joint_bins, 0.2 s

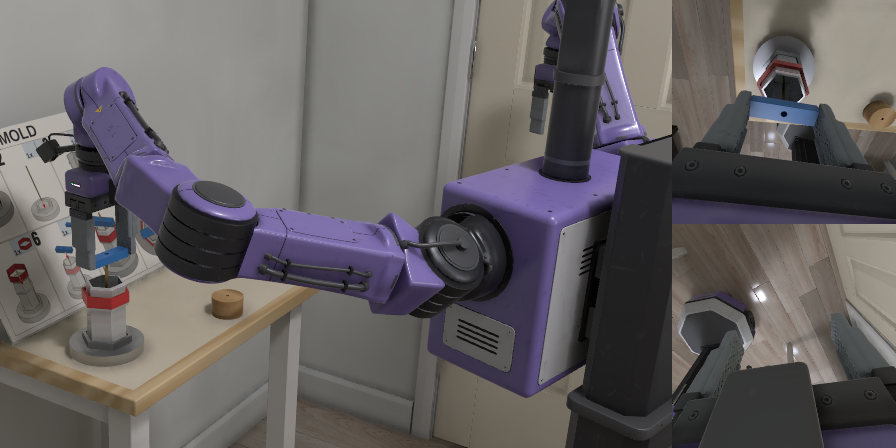R joints 152 6 -53 81 47 -93 -28, 417 -569 214, 0 0 -100, 0 -100 0, 94. L joints 133 70 59 91 -31 -125 -106, 490 429 152, -1 -1 -100, 20 -98 1, 65. Torso joints 586. Base. Camera -564 1093 648, 64 -69 -34, -71 -70 6

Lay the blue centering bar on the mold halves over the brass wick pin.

128 128 128 128 128 128 128 255 125 129 128 130 123 133 125 161 128 128 128 128
